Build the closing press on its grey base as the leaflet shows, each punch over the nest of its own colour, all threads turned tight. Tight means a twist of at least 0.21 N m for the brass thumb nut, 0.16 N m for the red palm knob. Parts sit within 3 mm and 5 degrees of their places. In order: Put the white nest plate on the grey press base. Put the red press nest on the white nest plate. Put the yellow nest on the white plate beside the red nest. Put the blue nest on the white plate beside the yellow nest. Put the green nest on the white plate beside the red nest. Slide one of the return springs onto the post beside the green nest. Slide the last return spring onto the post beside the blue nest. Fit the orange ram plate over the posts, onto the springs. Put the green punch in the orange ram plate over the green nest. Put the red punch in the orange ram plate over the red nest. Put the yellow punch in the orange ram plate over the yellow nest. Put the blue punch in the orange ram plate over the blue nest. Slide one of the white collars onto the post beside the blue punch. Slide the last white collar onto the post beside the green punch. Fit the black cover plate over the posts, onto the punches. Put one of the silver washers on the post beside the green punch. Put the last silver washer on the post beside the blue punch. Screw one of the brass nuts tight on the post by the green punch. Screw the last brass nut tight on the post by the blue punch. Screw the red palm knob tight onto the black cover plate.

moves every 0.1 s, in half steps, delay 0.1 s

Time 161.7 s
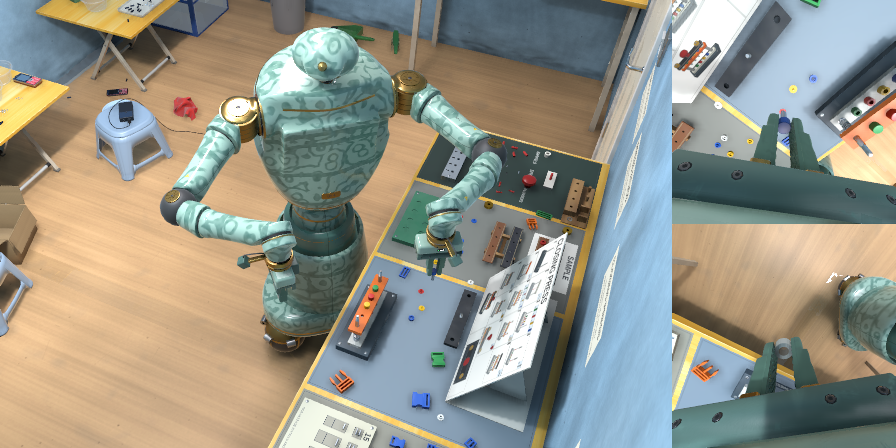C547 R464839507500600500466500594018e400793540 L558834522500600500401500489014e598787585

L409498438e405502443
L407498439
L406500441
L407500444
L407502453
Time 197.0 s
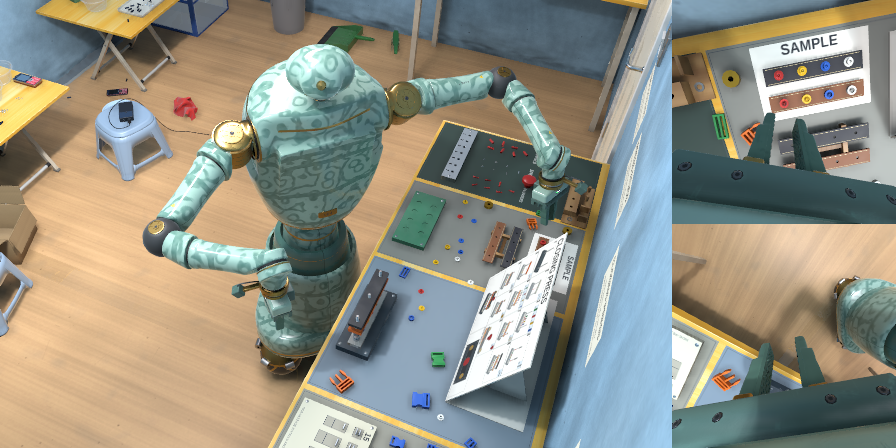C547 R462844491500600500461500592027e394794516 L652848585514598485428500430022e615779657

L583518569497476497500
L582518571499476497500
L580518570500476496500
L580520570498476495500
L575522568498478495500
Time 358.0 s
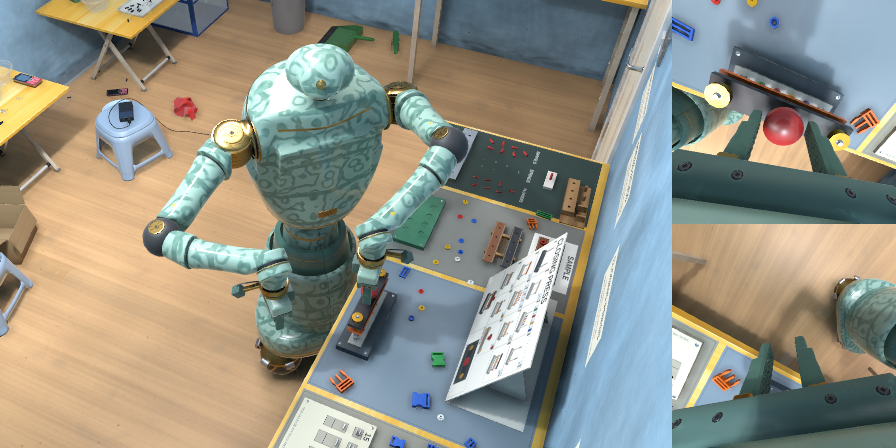C547 R462844491500600500461500592027e394794516 L519837509500600500477500403050e565758560

L500500500500500500490
L500500500500500500490
L500500500500500500490
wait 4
L500500500500546500500
L500500500499594502500
L500500500499610502500
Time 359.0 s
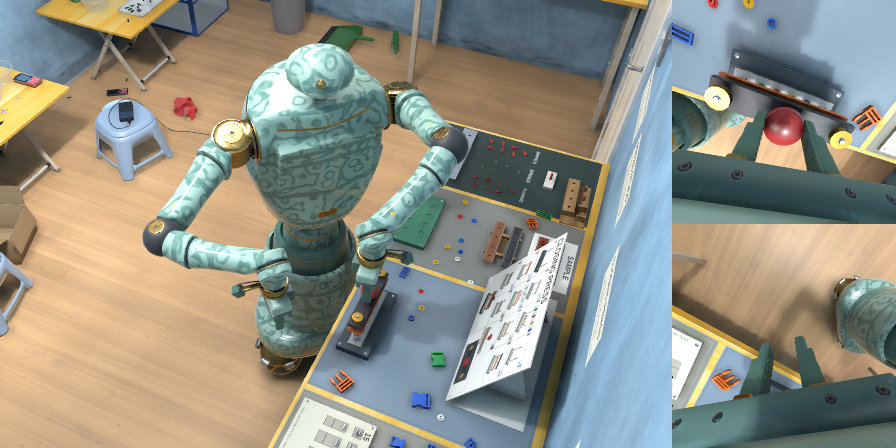C547 R462844491500600500461500592027e394794516 L519837509500600500473501404042e565759560

L500500500500610500500
L500500500499610502500
L500500500499610502500e512530499
L500500500499610502500
L500502500499610502500
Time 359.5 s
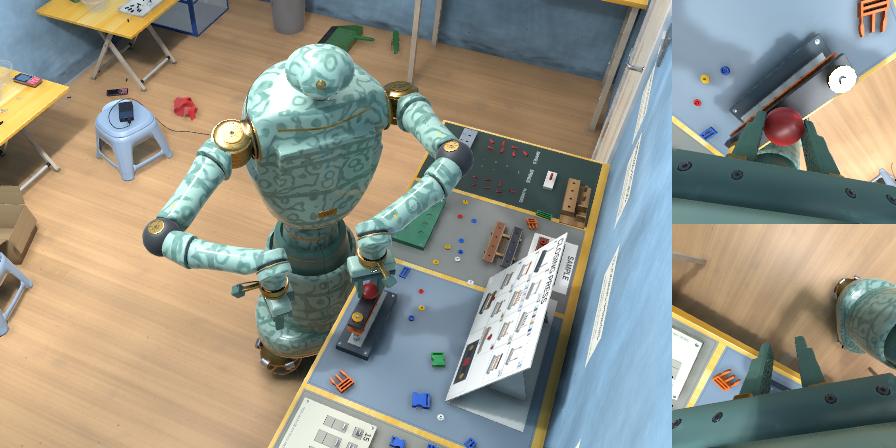C547 R462844491500600500461500592027e394794516 L519837509500600500401500485042e569768559

L500502500499610502500
L502502501499608502500
L502502501499608502500
L502502501500610500500
L502502501500610500500
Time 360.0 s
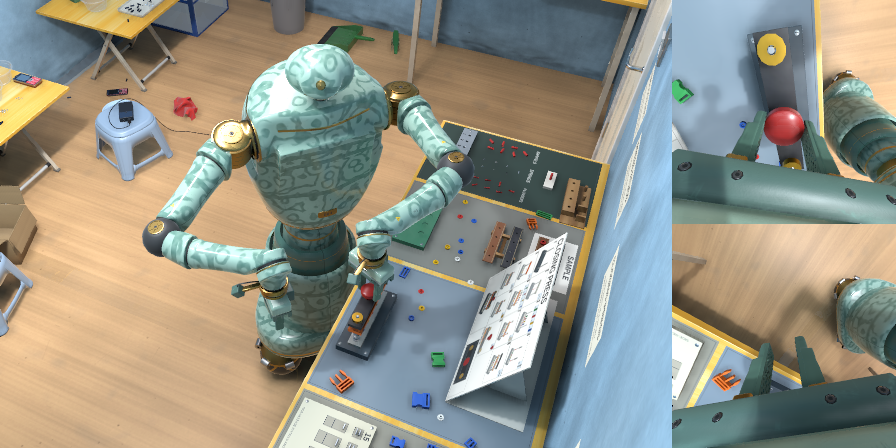C547 R462844491500600500461500592027e394794516 L519837509500600500437500578042e571778559

L502502501502610501500
L502502501502610501500
L502502501500610500500
L502502501500610500500
L502502501500610500500
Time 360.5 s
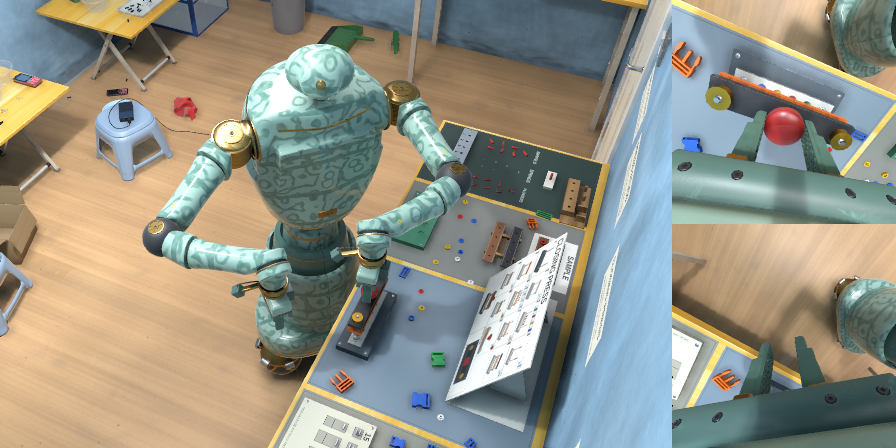C547 R462844491500600500461500592027e394794516 L519837509500600500536500593042e571786559

L502502501500610500500
L502502501500610500500
L502502501500610500500
L502502501500610500500
L502502501500610500500e485536504
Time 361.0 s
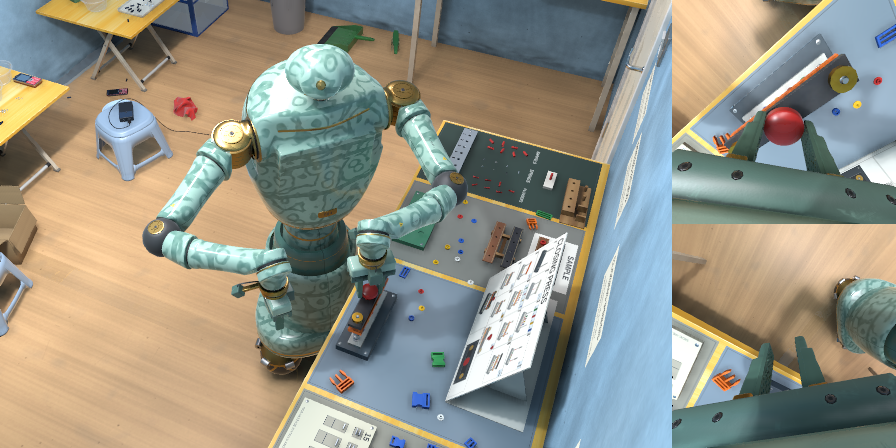C547 R462844491500600500461500592027e394794516 L519837509500600500597500526042e570794560

L502502501500610500500
L502502501500610500500
L502504501500610500500
L502504501500610500500e481534505
L502504501500610500500
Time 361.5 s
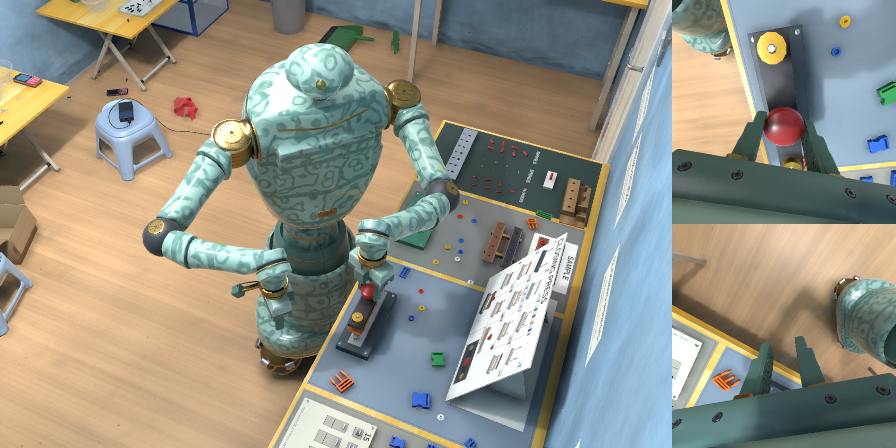C547 R462844491500600500461500592027e394794516 L519837509500600500563500422042e566803561

L501504503500610500500
L501504503500602500500e476532505
L501504503500564500500
L501504503500524500510
hold
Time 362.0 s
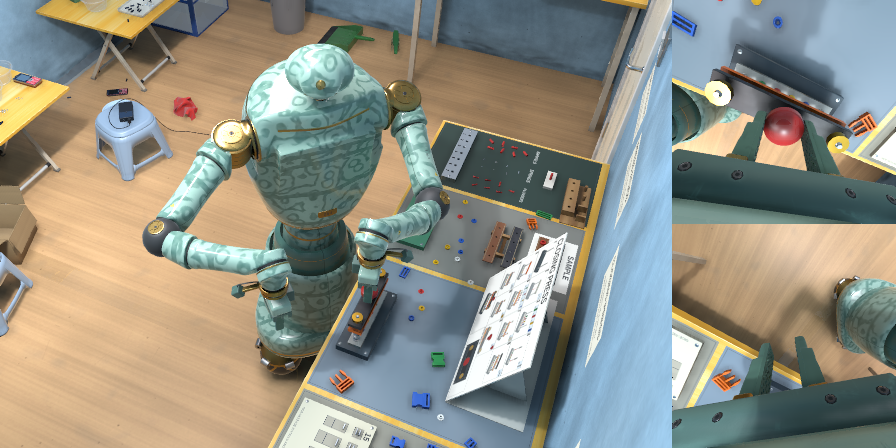C547 R462844491500600500461500592027e394794516 L519837509500600500479500402042e561810562

L499502502
hold
L497498501500492500500
L499498502500452500500
L500498500500412500500
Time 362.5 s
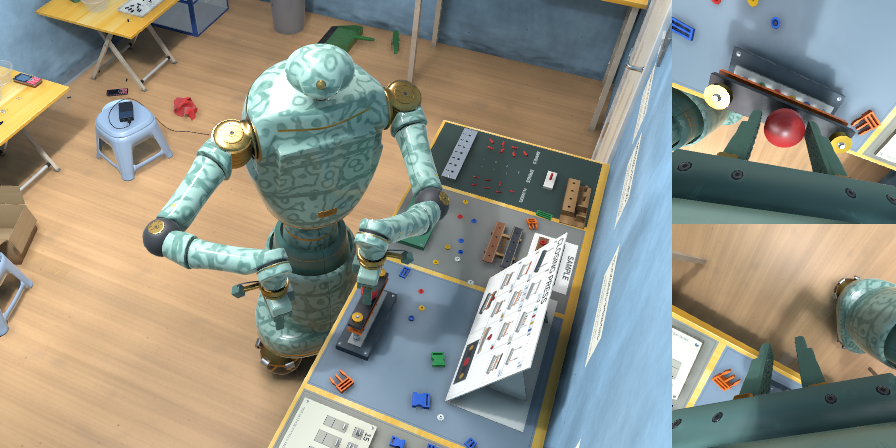C547 R462844491500600500461500592027e394794516 L519838509500600500479500402052e560810562

L500498500500394500500e519476495
L500498500500390500500e526464496
L499498502500390500500
L502498501500390500500
L499498502500390500500
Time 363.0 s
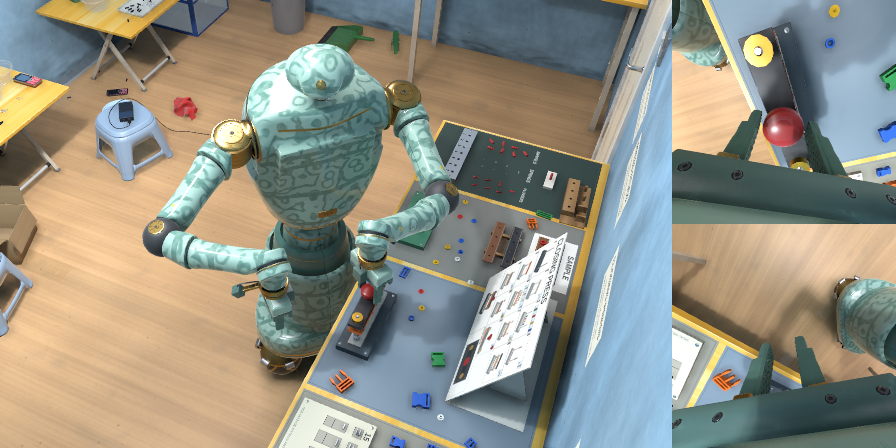C547 R462844491500600500461500592027e394794516 L519838509500600500568500426052e566801560

L500498500500390500500
L499498502500392500500
L499498502500390500500e507478499
L500498500500390500500
L502498501500392500500
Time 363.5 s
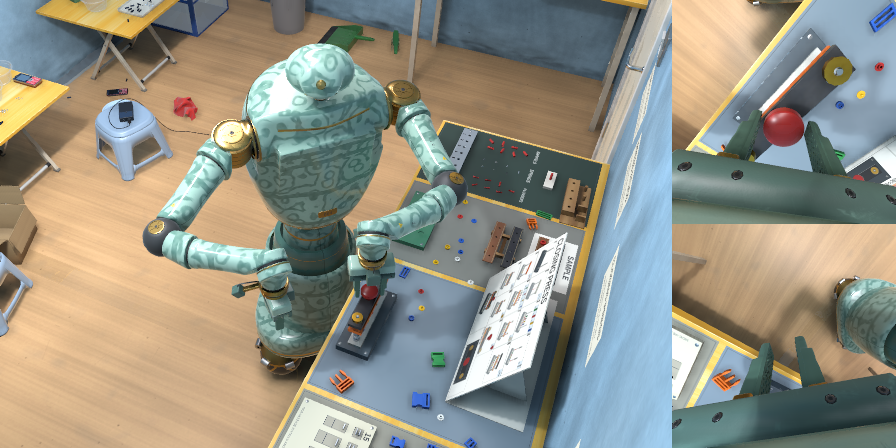C547 R462844491500600500461500592027e394794516 L519838509500600500598500522052e570793560

L501498503500390500500
L499498502500390500500
L497498501500390500500e502474496
L500498500500392500500
L500498500500390500500
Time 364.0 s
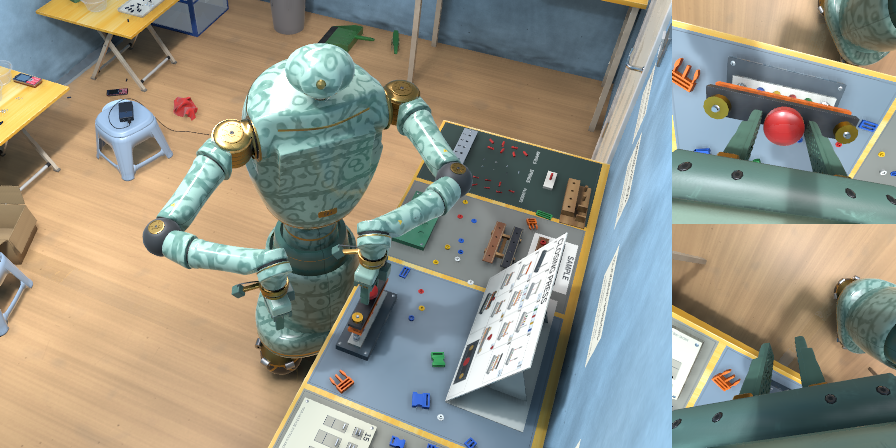C547 R462844491500600500461500592027e394794516 L519838509500600500530500595052e571785559

L499498502500390500500
L499498502500390500500
L499498502502392501500
L499498502502392501500
L500498500500390500500
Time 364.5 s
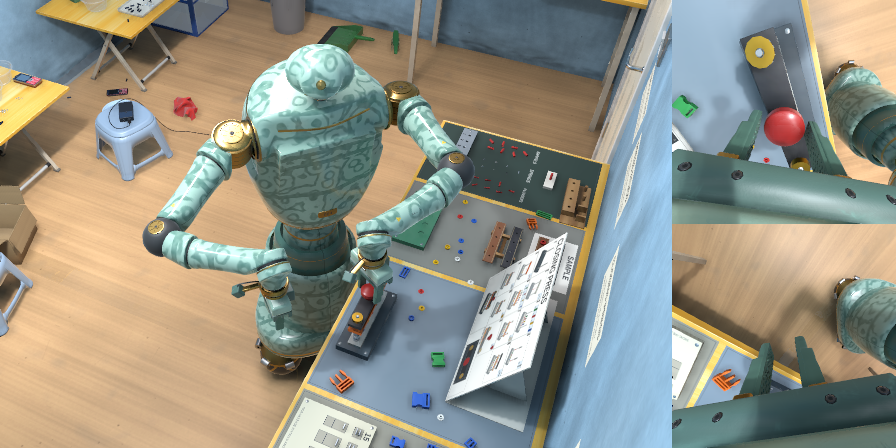C547 R462844491500600500461500592027e394794516 L519838509500600500441500581052e571776559

L500498500500392500500
L500498500500390500500
L499498502500390500500
L499498502500390500500
L499498502500392500500
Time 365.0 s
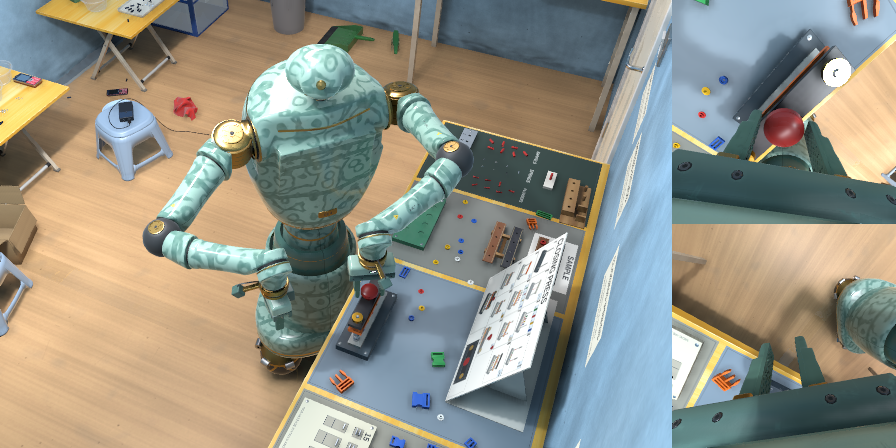C547 R462844491500600500461500592027e394794516 L519838509500600500402500478052e569767559

L499498502500390500500
L500498500500390500500
L500498500500400500500
L499498502500436500500
hold
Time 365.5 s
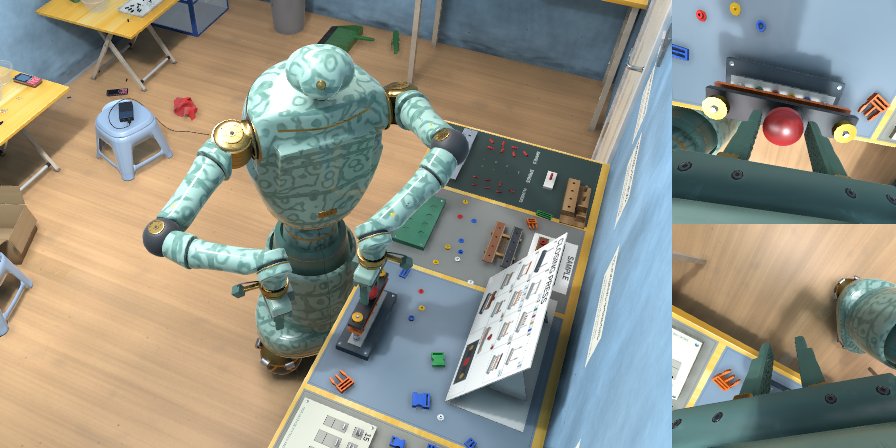C547 R462844491500600500461500592027e394794516 L519838509500600500467500406052e565758560

hold
hold
L500500500500500500460
L500500500500500500460
L499500502500500500460
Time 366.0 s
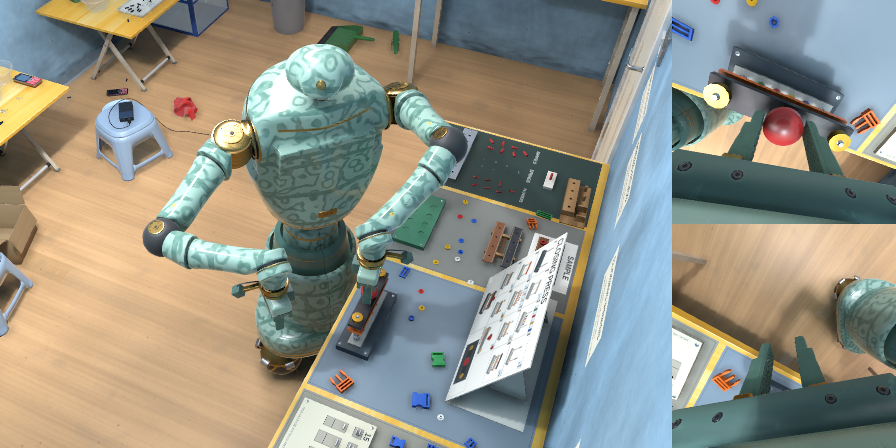C547 R462844491500600500461500592027e394794516 L519838509500600501477501403042e564758560

L500500500500500500490
L500500500499500502490
L500500500499500502490
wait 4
L500500500498546499500
L500500500498592499500
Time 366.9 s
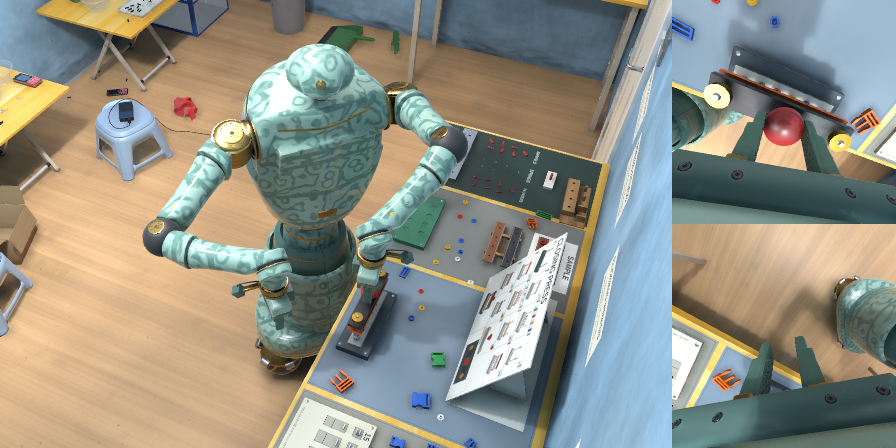C547 R462844491500600500461500592027e394794516 L519838509500600501477500403042e564758560

L500500500499608502500
L500500500499612502500
L500500500499610502500
L500500500499610502500
L500500500499608502500
